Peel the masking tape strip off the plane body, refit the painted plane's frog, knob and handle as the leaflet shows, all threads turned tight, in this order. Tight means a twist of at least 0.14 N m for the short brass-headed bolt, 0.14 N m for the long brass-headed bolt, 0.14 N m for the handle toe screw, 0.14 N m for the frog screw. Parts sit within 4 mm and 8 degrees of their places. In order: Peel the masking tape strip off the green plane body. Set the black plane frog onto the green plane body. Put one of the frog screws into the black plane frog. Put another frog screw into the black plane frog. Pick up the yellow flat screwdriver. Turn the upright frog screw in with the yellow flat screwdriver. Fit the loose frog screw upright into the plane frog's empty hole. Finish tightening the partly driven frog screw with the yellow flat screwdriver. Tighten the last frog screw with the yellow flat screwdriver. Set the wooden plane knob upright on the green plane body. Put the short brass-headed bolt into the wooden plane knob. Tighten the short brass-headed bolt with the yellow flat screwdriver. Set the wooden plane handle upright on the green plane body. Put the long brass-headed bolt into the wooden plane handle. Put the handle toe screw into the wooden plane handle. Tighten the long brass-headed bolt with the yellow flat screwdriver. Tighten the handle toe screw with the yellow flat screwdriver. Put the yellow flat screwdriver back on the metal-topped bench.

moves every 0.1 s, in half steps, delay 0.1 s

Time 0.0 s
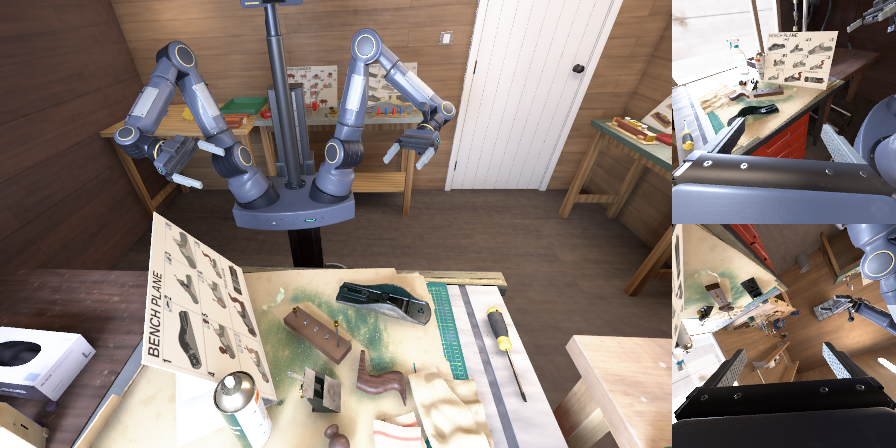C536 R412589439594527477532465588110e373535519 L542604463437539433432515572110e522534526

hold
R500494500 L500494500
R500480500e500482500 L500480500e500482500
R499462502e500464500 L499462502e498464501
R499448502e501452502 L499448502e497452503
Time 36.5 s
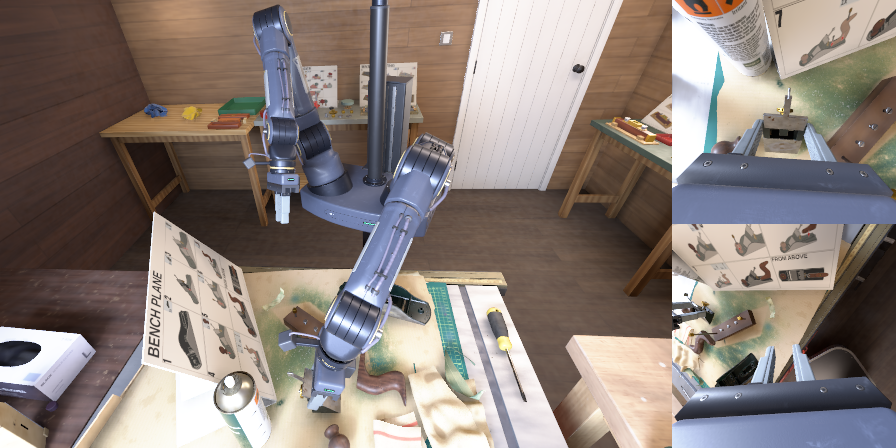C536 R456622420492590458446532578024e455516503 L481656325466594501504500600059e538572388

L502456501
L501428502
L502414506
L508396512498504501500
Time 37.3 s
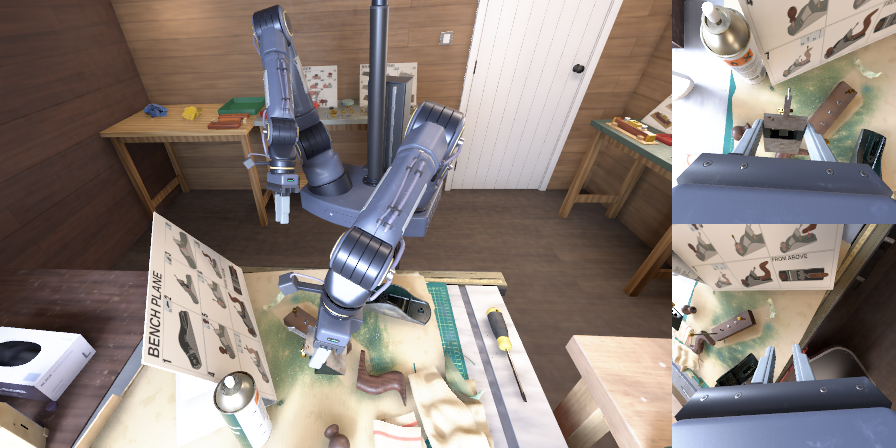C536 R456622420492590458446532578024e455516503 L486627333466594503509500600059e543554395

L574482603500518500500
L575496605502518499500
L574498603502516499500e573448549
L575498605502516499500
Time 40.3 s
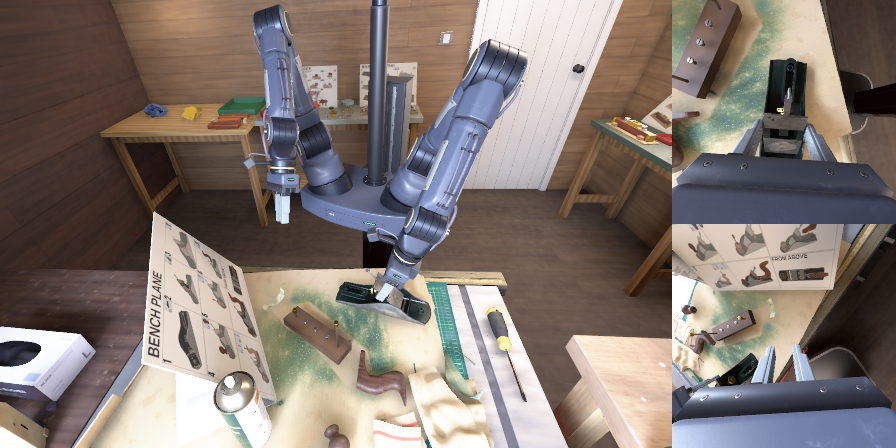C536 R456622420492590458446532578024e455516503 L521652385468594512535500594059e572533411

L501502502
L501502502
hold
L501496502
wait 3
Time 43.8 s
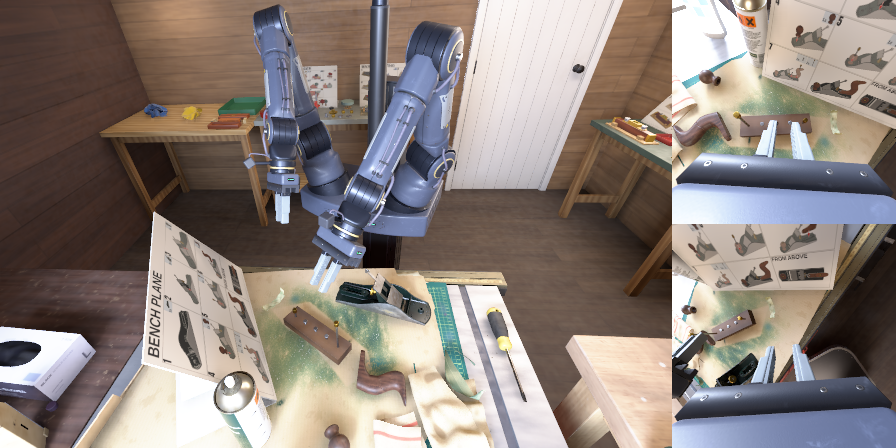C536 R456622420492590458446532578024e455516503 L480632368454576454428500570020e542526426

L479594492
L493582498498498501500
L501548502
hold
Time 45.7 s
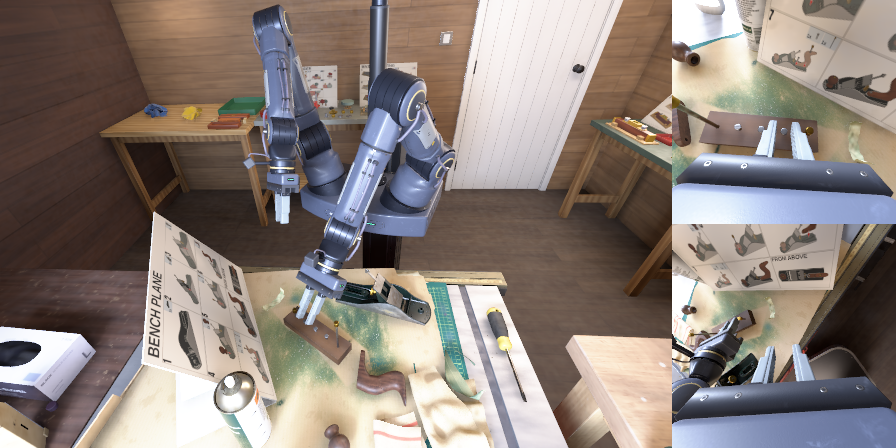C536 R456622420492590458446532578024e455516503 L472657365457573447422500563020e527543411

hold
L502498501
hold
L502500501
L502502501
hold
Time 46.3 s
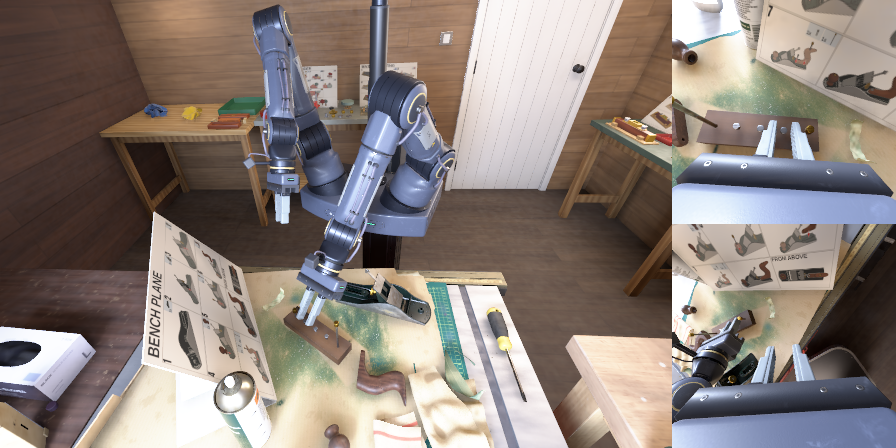C536 R456622420492590458446532578024e455516503 L472657365457573447422500563020e528543411

L501500502
L501500502
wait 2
L501496502
hold
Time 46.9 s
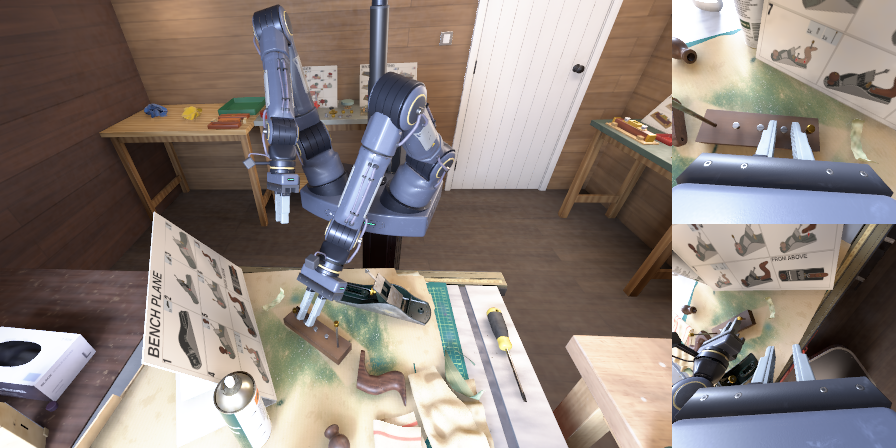C536 R456622420492590458446532578024e455516503 L472658365457573447422500563020e528544410

hold
L502500501
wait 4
L502496501
hold
L501500502
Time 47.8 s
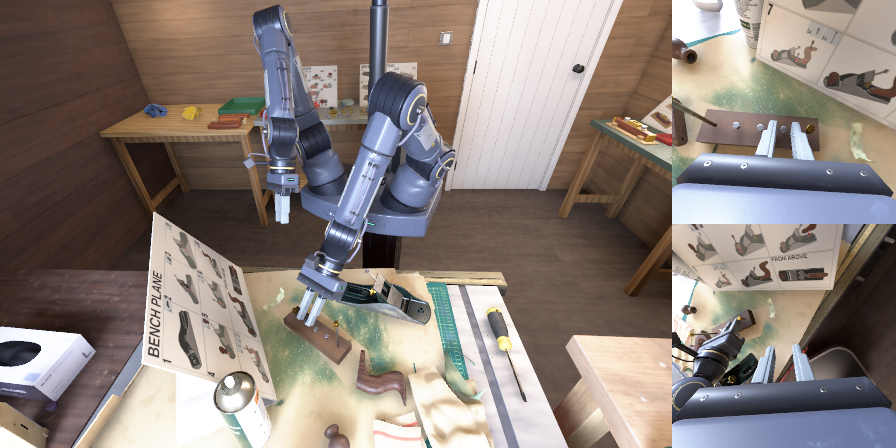C536 R456622420492590458446532578024e455516503 L472658365457573447422500563020e528543410

hold
hold
L502498499
hold
hold
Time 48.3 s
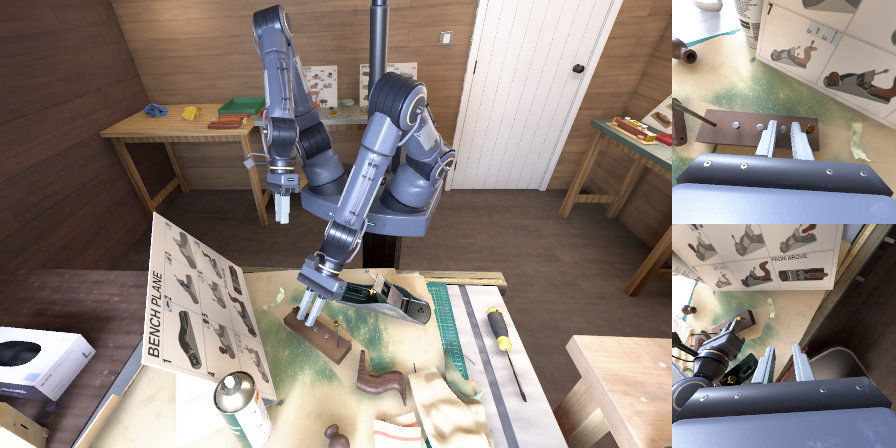C536 R456622420492590458446532578024e455516503 L472658365457573447422500563020e528544410

L501496502
hold
L501498502
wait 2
L502500501
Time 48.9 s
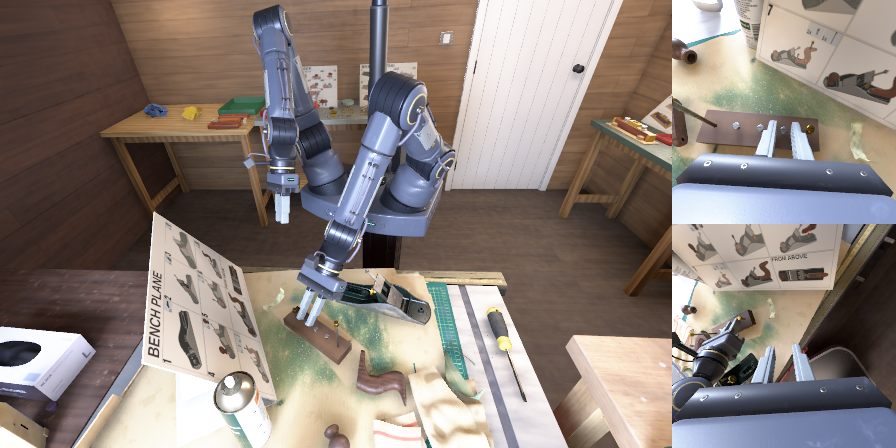C536 R456622420492590458446532578024e455516503 L472658365457573447422500563020e528543410

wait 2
L501498502
L501496502
hold
L502500501
hold
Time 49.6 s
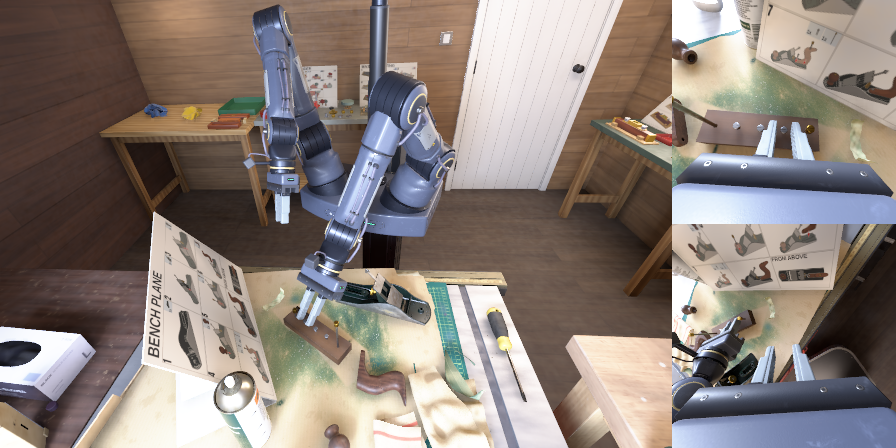C536 R456622420492590458446532578024e455516503 L472657365457573447422500563020e528543410

hold
L501498502
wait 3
L501496502
hold
hold
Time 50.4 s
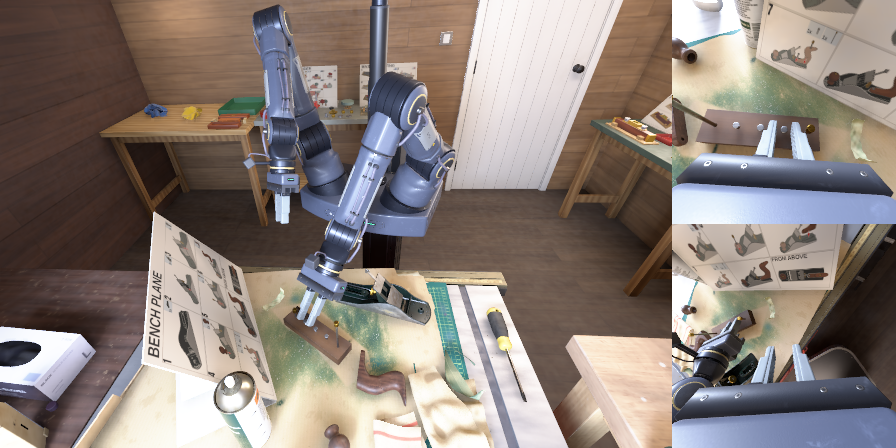C536 R456622420492590458446532578024e455516503 L472658365457573447422500563020e528544410

L500500500
hold
L502500501
hold
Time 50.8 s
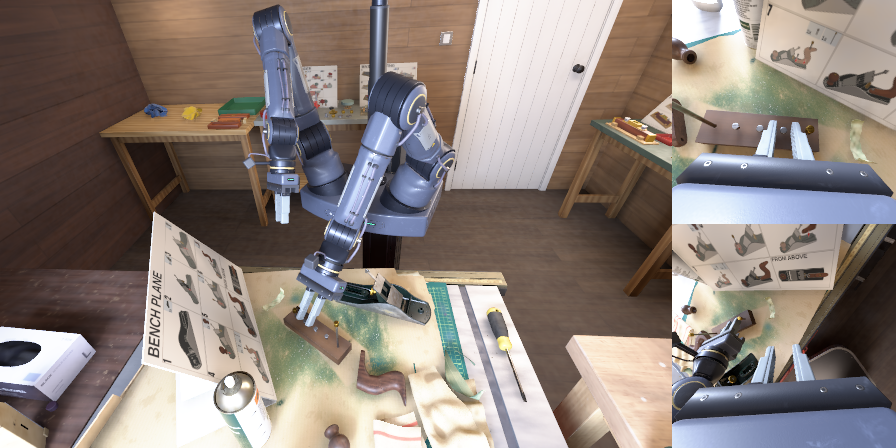C536 R456622420492590458446532578024e455516503 L472658365457573447422500563020e528544410

hold
L501498502498500501496
hold
L501500502500500500496
hold
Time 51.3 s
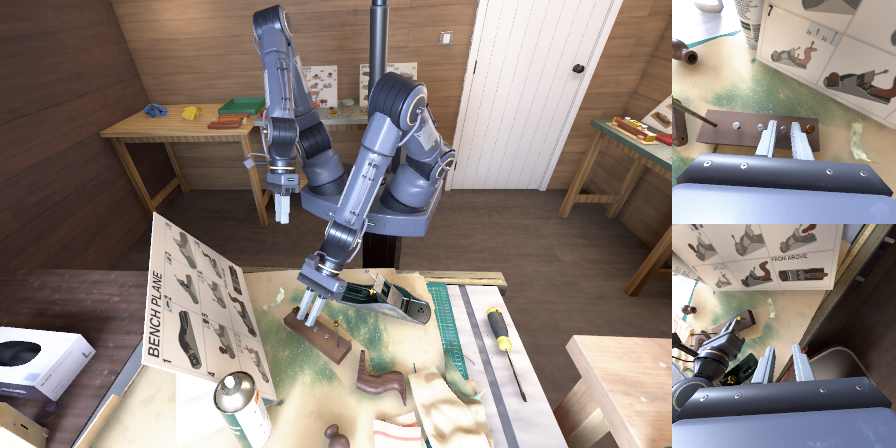C536 R456622420492590458446532578024e455516503 L472658365457573447422500563020e528544410

L501498502500500500496
L501498502
hold
L502498501500500500497
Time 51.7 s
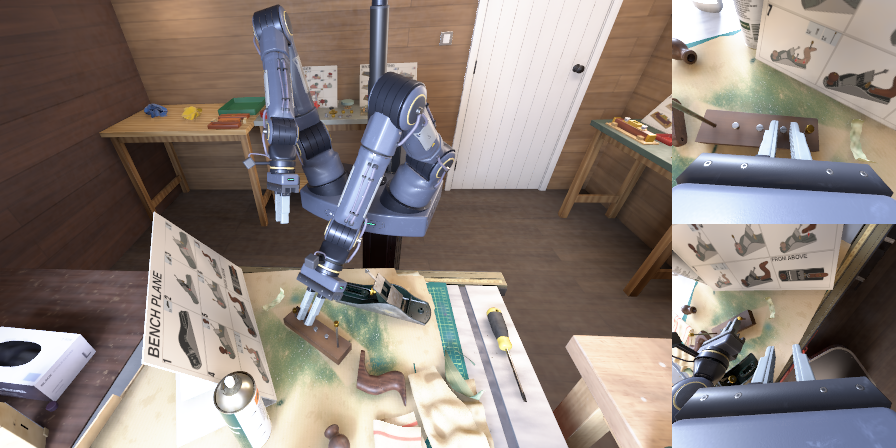C536 R456622420492590458446532578024e455516503 L472658366457573447422500563012e527544410

hold
L502500501500500500497
hold
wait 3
L501484498
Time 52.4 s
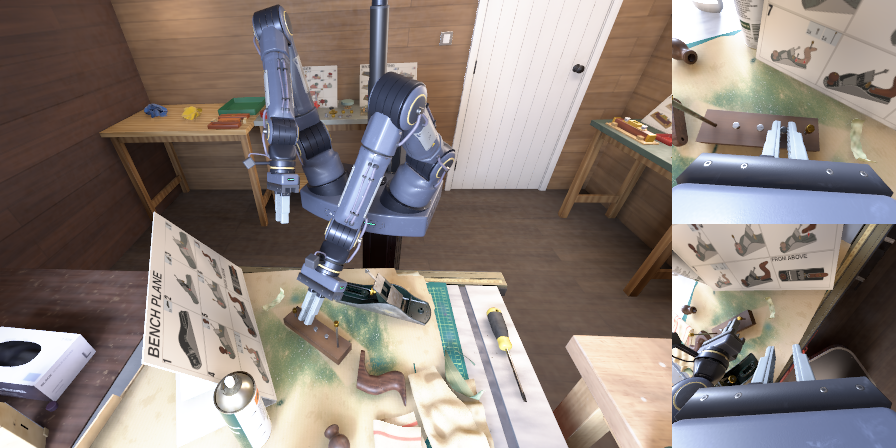C536 R456622420492590458446532578024e455516503 L472658366457573447422500563009e528544410

L503466495
L504448493
L506436492500504500500
L507418489501520502500
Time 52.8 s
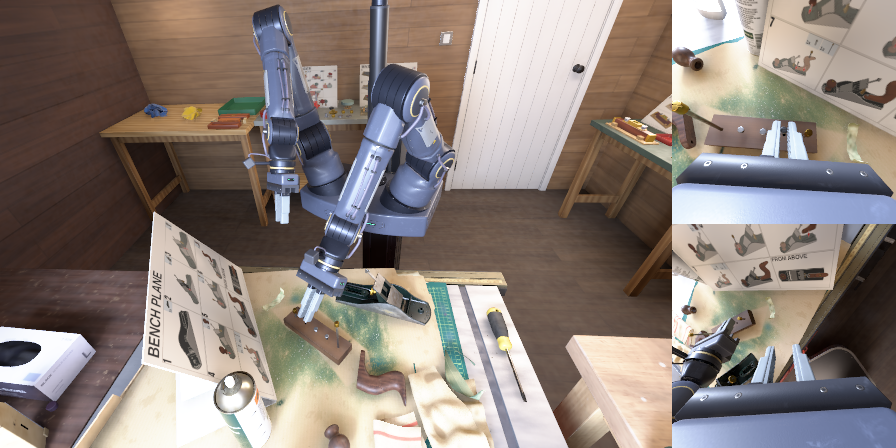C536 R456622420492590458446532578024e455516503 L473652365457573447422500563009e530540413

L512408492499538502500
L531428499499546502500
L545456510498546501500
L553472516498546501500
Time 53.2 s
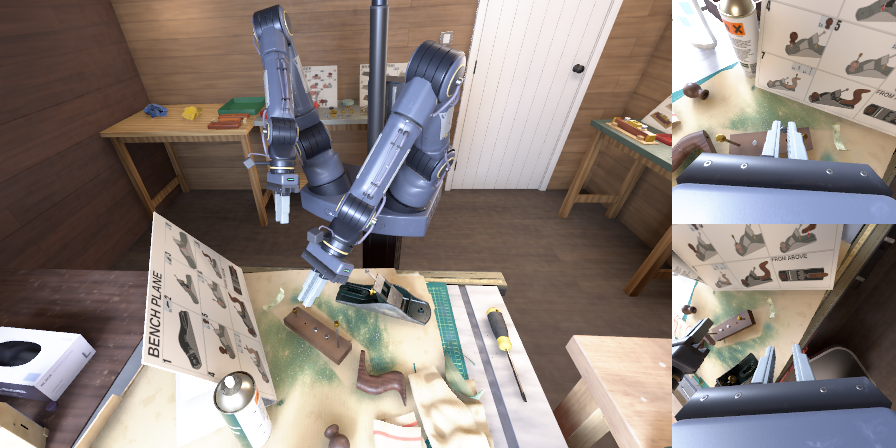C536 R456622420492590458446532578024e455516503 L476636363446573457438500579009e549532414

L556480519499548502500
L558490520501548502500
L558496520501546502500
L561500524499550502500e604548484
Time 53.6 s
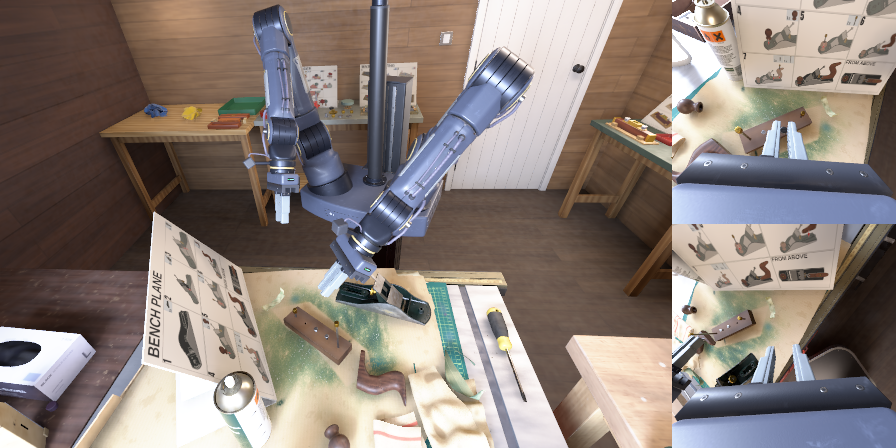C536 R456622420492590458446532578024e455516503 L487632367435572477467500594009e577537407

L581502532499562504500e604552492
L597502538502570506500
L612502542502570506500
L616510541501560504500
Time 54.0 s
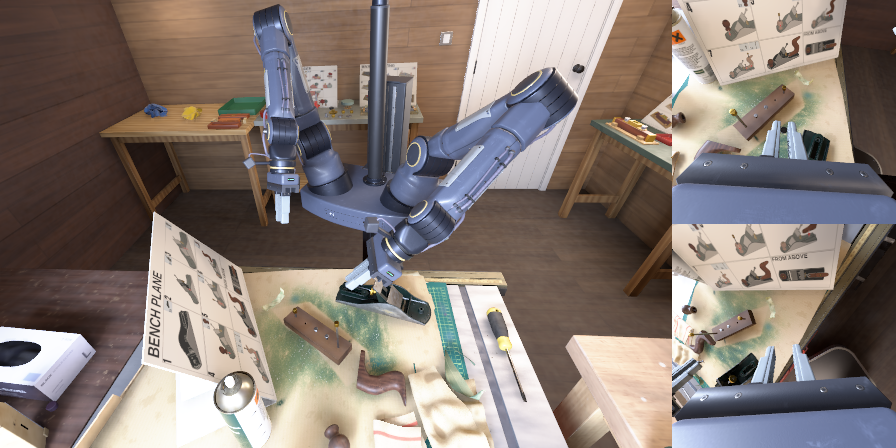C536 R456622420492590458446532578024e455516503 L502632373430571504507501600009e598546406

L594526535501534502500
L564544525
L528552517
L503548510
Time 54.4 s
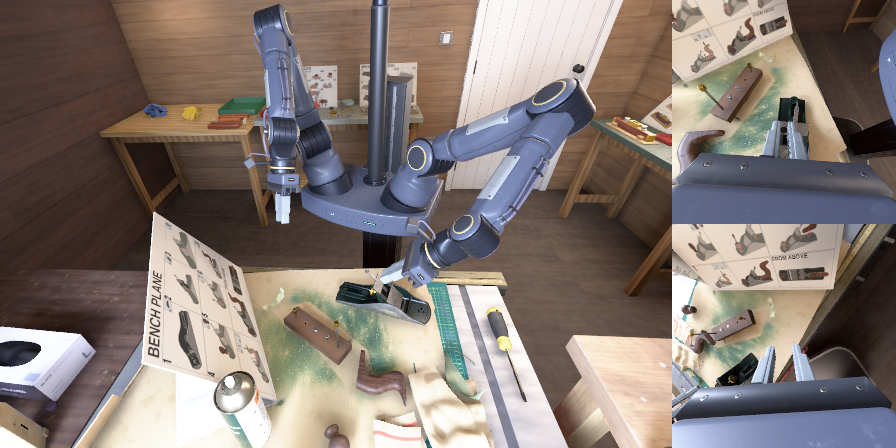C536 R457622420492590458446532578024e455516503 L522637380432570523534501594009e609552410

L493526506
hold
L501498502
hold
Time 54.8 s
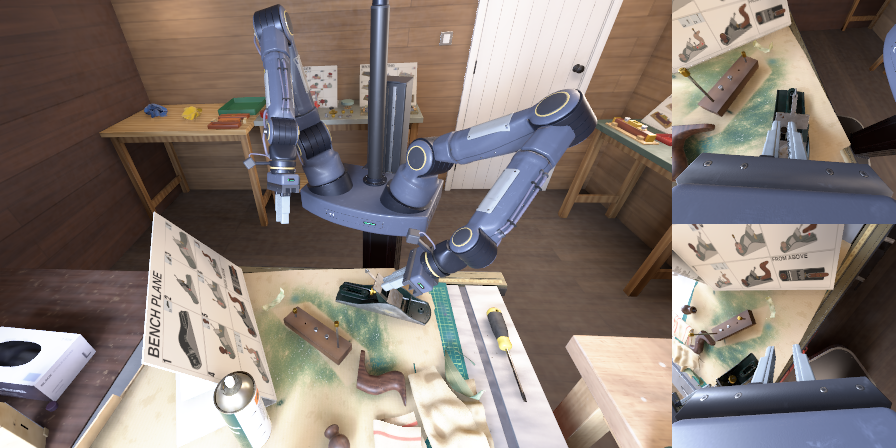C536 R456622420492590458446531578024e455516502 L522644381432570524534501594009e609555407

L499502502
L497508503
L497514503e503516491
L497516503e503518491
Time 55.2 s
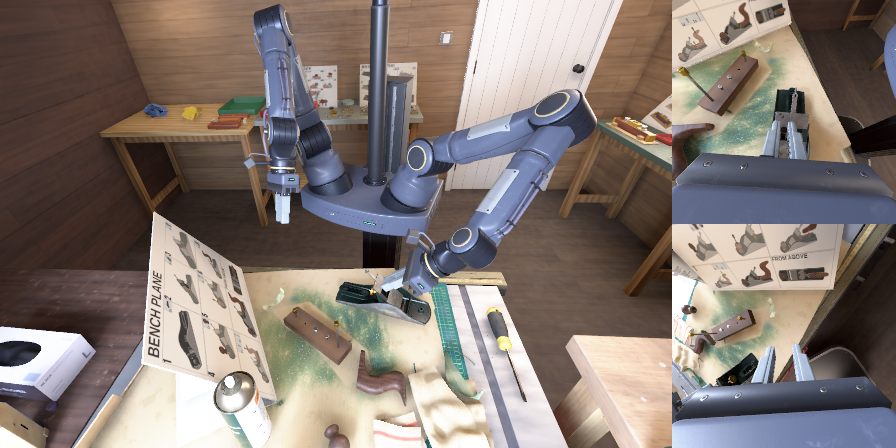C536 R457622420492590458446532578024e455516503 L522645381432570524534501594009e609556407

L497516505
L499512504
L499508502
hold
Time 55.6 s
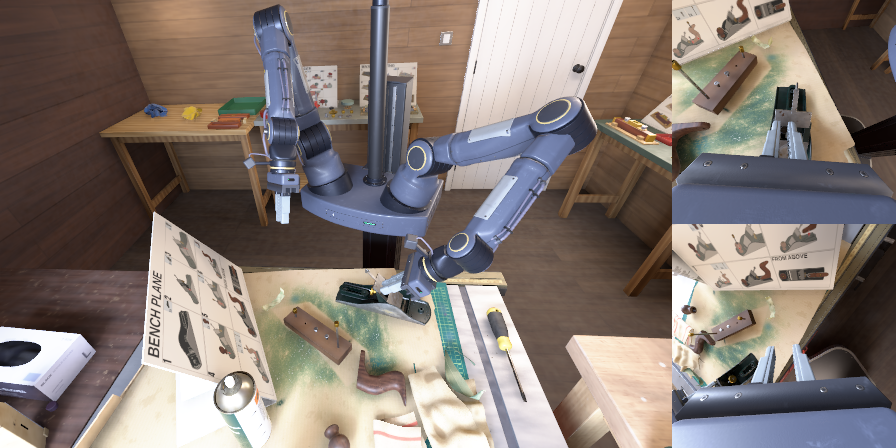C536 R457622420492590458446531578024e455516503 L521648381432570524534501594009e610559405

hold
hold
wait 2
L499498504
hold
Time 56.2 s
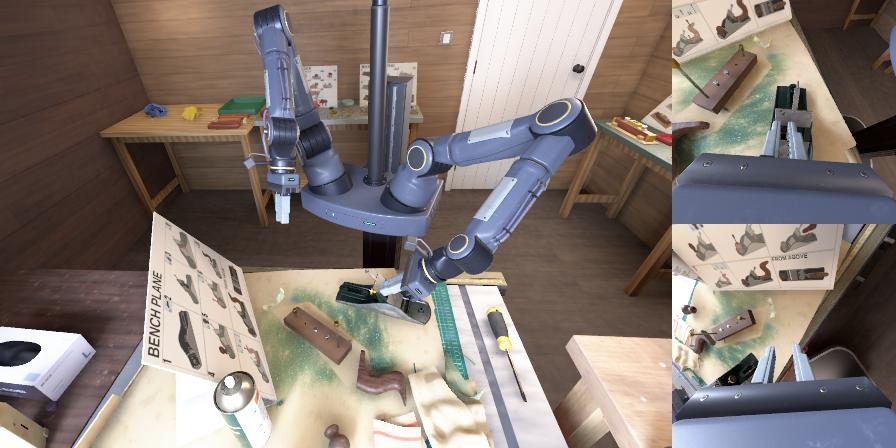C536 R457622420492590458446532578024e455516503 L521649381432570524534501594009e610559405

hold
L497500503
L497502503
hold
hold
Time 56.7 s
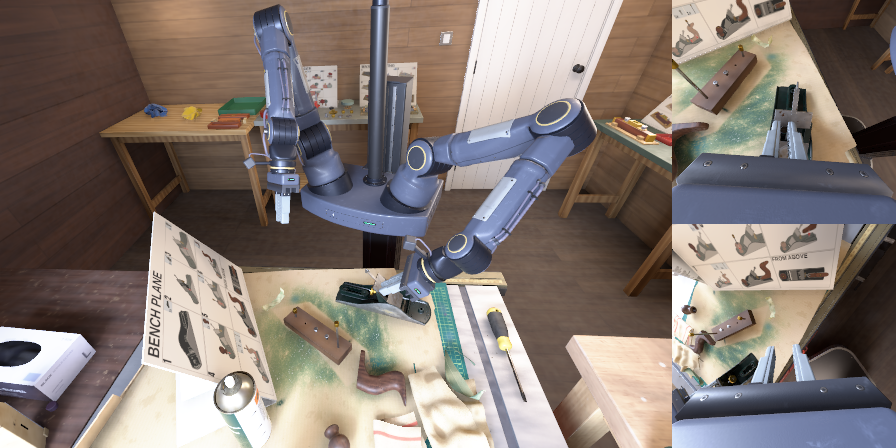C536 R457622420492590458446532578024e455516503 L521649382432570524534501594009e610559404

hold
L501498502
L500496500
L500498500
L499500502
hold
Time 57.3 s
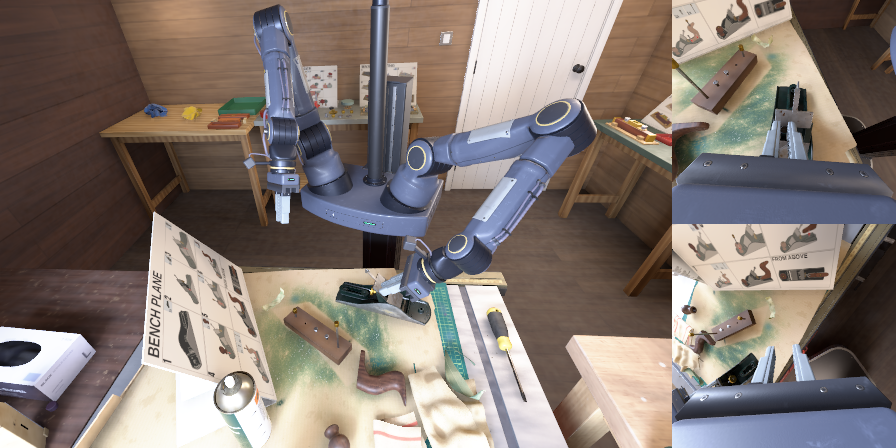C536 R457622420492590458446532578024e455516503 L521649381432570524534501594009e610559405

hold
hold
L499498502500500500505
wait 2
L501498502
hold
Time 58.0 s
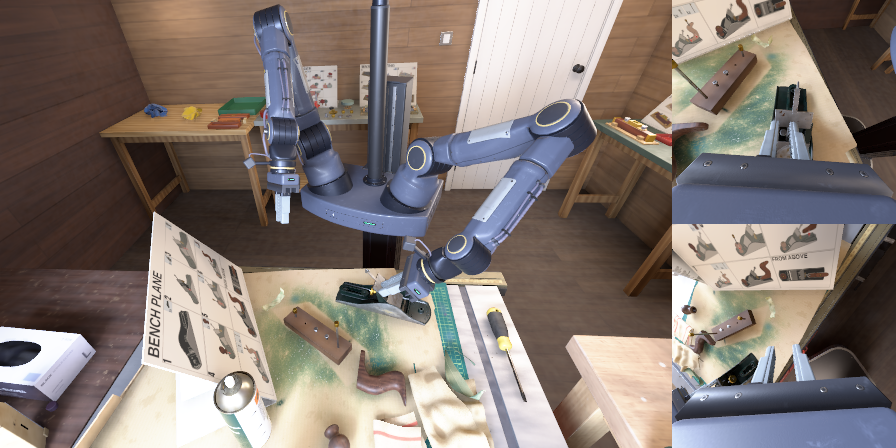C536 R457622420492590458446532578024e455516503 L521649381432570524534501594014e610559404

hold
hold
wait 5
L494460500500492500500
L484426494499480498506
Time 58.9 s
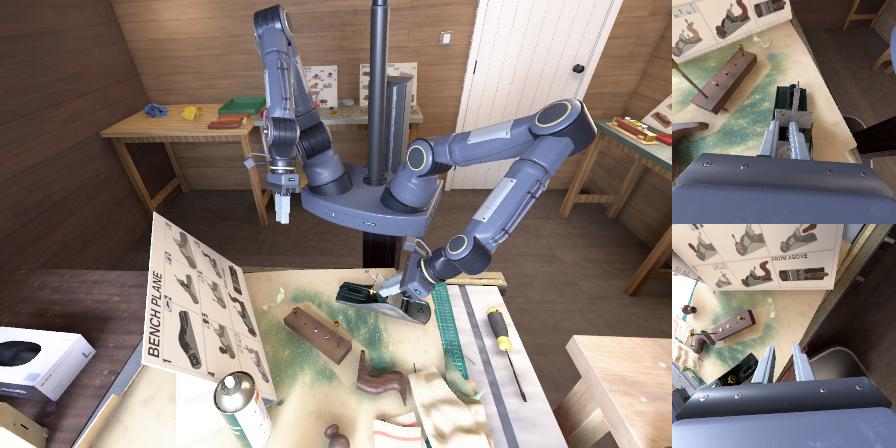C536 R457622420492590458446532578024e455516503 L521649381432570524533501594014e610559404

L458430483499460498500
L429458471499442498500
L418484464501430498500
L420496463501428498500
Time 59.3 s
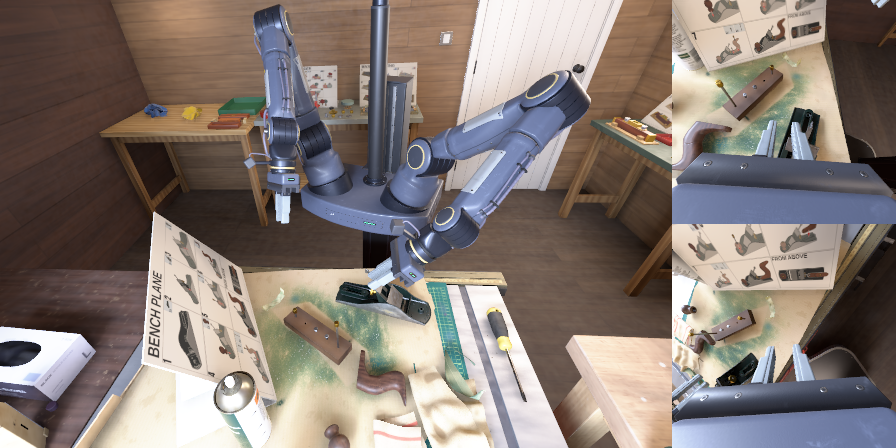C536 R457622420492590458446531578024e455516503 L511637376429571501502500600020e605548410

L428502467499432498500
L437504469499436498500
L437504469499438498500
L434506467501436498500e361470502
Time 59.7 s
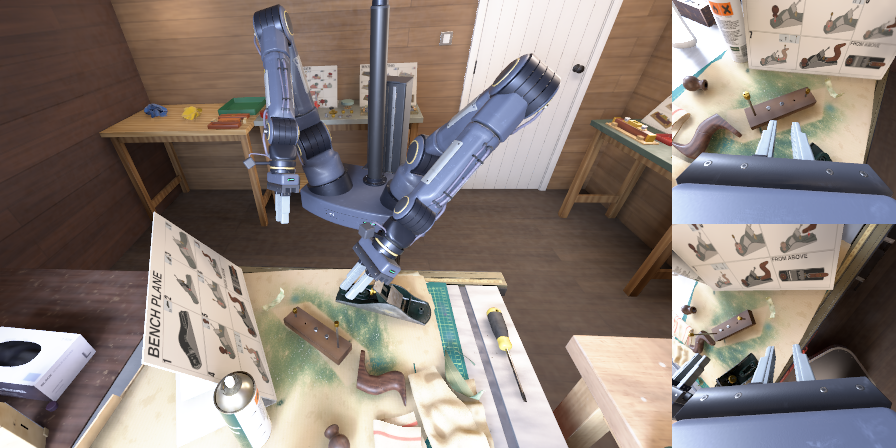C536 R456622420492590458446531578024e455516503 L497638369437572470456499590020e586539407

L430514469501440498500
L428534469501450496500
L434552476499464496500
L461566487
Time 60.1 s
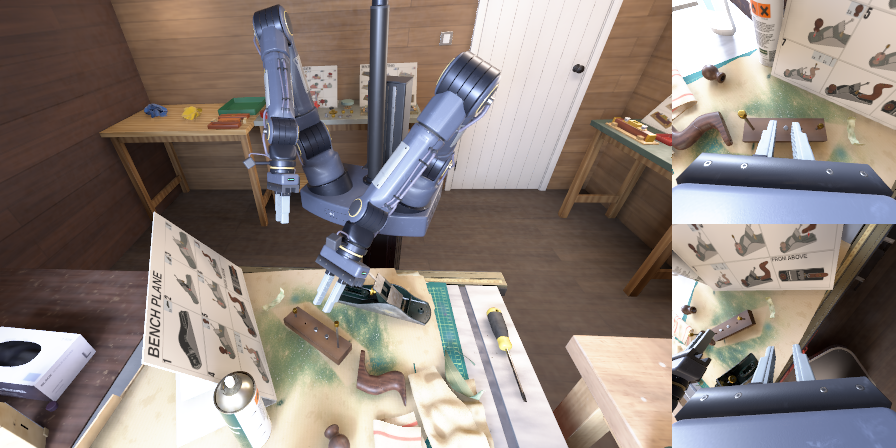C536 R456622420492590458446532578024e455516503 L482642362454573450426499567020e559537406

L489562497
L500538500
L501510502
hold
